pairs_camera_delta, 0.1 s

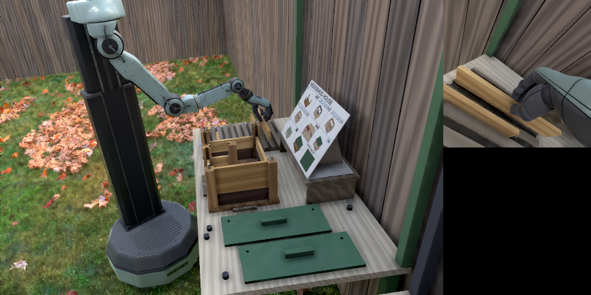R 231 -161 1880, 16 86 49, 98 -19 0, 6, tips 19 44 149, 31 69 150, 8 69 149, -13 48 74. Base. Camera 897, -9 -87 -49

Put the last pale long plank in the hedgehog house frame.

position x=-7 y=-16 z=-46 rotation rx=+0.0 ry=-0.1 rz=+0.2 grip=-6 thumb thumb_x=+4 thumb_y=+30 thumb_z=-13 index index_x=-3 index_y=-15 index_z=-6 middle middle_x=-1 middle_y=-13 middle_z=-7 ring ring_x=+0 ring_y=+1 ring_z=-3 | base forward=+0 left=+0 turn_left=+0.0
